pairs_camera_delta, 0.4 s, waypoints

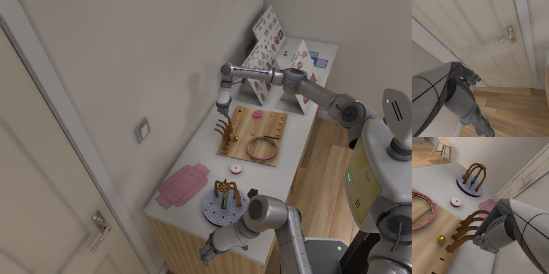R 107 -124 1641, 6 68 73, -33 70 -63, 0, tips 17 42 134, 18 56 135, 7 48 68, -11 47 60. L 57 338 909, 7 68 73, 97 -21 9, 104, tips 9 10 133, 25 -112 135, 6 -113 135, -11 -113 131. Base. Camera 1310, -7 -68 -73

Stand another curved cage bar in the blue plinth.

R: position x=-10 y=-95 z=-111 rotation rx=+0.3 ry=+3.6 rz=+4.9 grip=+1 thumb thumb_x=+3 thumb_y=+25 thumb_z=-12 index index_x=+5 index_y=-26 index_z=-14 middle middle_x=+0 middle_y=+0 middle_z=+0 ring ring_x=+0 ring_y=-1 ring_z=+0 | L: position x=+0 y=+0 z=+0 rotation rx=+0.1 ry=+0.0 rz=+0.0 | base forward=+0 left=+0 turn_left=+0.0
